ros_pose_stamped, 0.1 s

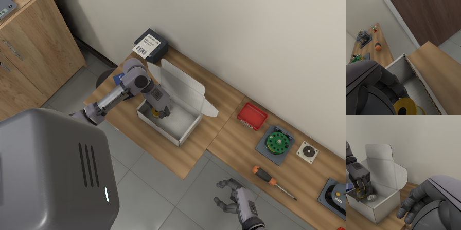R 441 -132 212, -30 61 -74, 81 57 14, 30, tips 15 24 124, 22 69 125, 5 69 125, -11 40 66, -27 38 60. L 468 259 93, 0 -1 -100, -27 96 -1, 32, tips 15 -20 124, 22 -68 126, 5 -67 125, -12 -43 55, -28 -40 51. Base. Camera 259 -103 1132, 23 28 -93, 80 -60 1
right_pose: {position: {x: 0.4405, y: -0.1319, z: 0.2121}, orientation: {x: -0.409, y: -0.837, z: -0.223, w: 0.287}}
right_gripper: {position: 0.0296}
right_thumb: {thumb_x: 0.0150, thumb_y: 0.0245, thumb_z: 0.1242}
right_index: {index_x: 0.0225, index_y: 0.0691, index_z: 0.1253}
right_middle: {middle_x: 0.0050, middle_y: 0.0692, middle_z: 0.1253}
right_ring: {ring_x: -0.0113, ring_y: 0.0400, ring_z: 0.0660}
right_little: {little_x: -0.0271, little_y: 0.0377, little_z: 0.0595}
left_pose: {position: {x: 0.4680, y: 0.2594, z: 0.0932}, orientation: {x: 0.138, y: -0.990, z: 0.003, w: 0.002}}
left_gripper: {position: 0.0321}
left_thumb: {thumb_x: 0.0148, thumb_y: -0.0202, thumb_z: 0.1244}
left_index: {index_x: 0.0223, index_y: -0.0676, index_z: 0.1257}
left_middle: {middle_x: 0.0050, middle_y: -0.0671, middle_z: 0.1253}
left_ring: {ring_x: -0.0118, ring_y: -0.0426, ring_z: 0.0554}
left_little: {little_x: -0.0278, little_y: -0.0404, little_z: 0.0506}
base: {forward: 0.0000, left: 0.0000, turn_left: 0.000}

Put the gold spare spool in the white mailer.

right_gripper: {position: 0.0294}
right_thumb: {thumb_x: 0.0152, thumb_y: 0.0247, thumb_z: 0.1245}
right_index: {index_x: 0.0223, index_y: 0.0693, index_z: 0.1253}
right_middle: {middle_x: 0.0050, middle_y: 0.0693, middle_z: 0.1253}
right_ring: {ring_x: -0.0113, ring_y: 0.0400, ring_z: 0.0654}
right_little: {little_x: -0.0270, little_y: 0.0377, little_z: 0.0589}
left_pose: {position: {x: 0.4680, y: 0.2594, z: 0.0582}, orientation: {x: 0.138, y: -0.990, z: 0.003, w: 0.001}}
left_gripper: {position: 0.0177}
left_thumb: {thumb_x: 0.0165, thumb_y: -0.0385, thumb_z: 0.1206}
left_index: {index_x: 0.0214, index_y: -0.0580, index_z: 0.1234}
left_middle: {middle_x: 0.0050, middle_y: -0.0584, middle_z: 0.1222}
left_ring: {ring_x: -0.0115, ring_y: -0.0418, ring_z: 0.0560}
left_little: {little_x: -0.0274, little_y: -0.0397, little_z: 0.0511}
base: {forward: 0.0000, left: 0.0001, turn_left: 0.000}
